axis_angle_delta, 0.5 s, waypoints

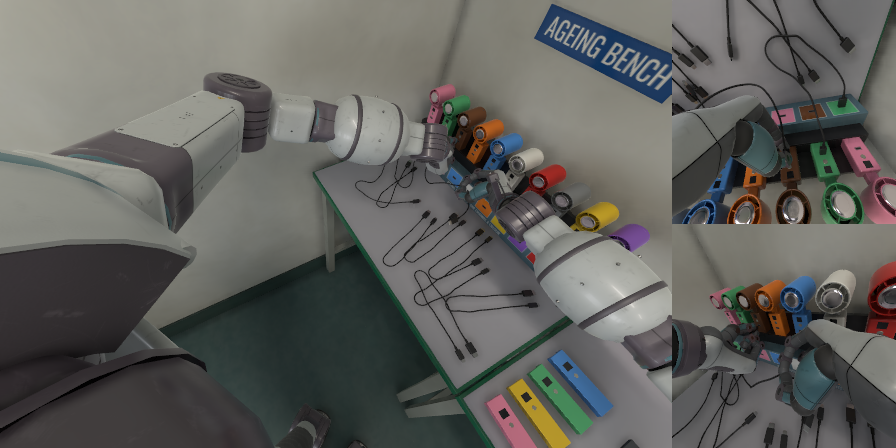R 778 40 107, 17 69 -71, 97 -24 0, 0, tips 25 46 133, 32 61 135, 9 56 79. L 910 126 132, 99 -15 -9, 11 16 98, 0, tips 22 -48 152, 24 -69 154, 9 -56 79. Base. Camera 107 39 743, 48 31 -82, 54 -84 0

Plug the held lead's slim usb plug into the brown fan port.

right position: 0.1 0.0 0.0; thumb: 0.1 0.9 -0.5; index: -0.3 -0.7 -0.6; middle: 0.0 0.0 0.0
left position: 0.7 -0.3 0.0; rotation: 0.97 -0.21 0.08 0.7; thumb: 0.2 -1.3 -0.4; index: 0.2 1.4 -0.5; middle: 0.0 0.0 0.0
base: 0.0 0.0 -0.1
